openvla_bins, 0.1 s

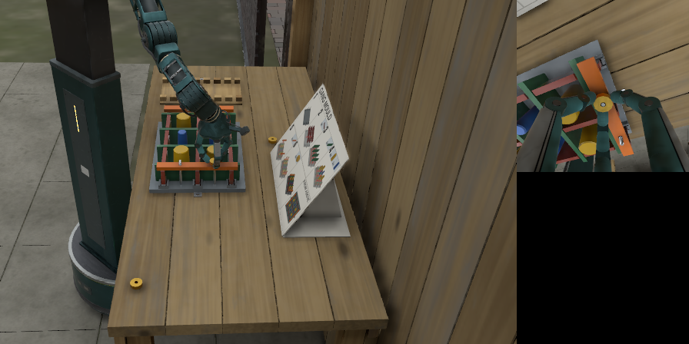R -130 -37 1683, -4 82 58, -74 36 -57, 27, tips 0 -21 153, 20 11 153, -18 10 153. Base. Camera 1054, 5 -81 -58

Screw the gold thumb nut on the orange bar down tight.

128 128 128 128 128 128 14 128 130 127 126 126 126 130 127 126 128 128 128
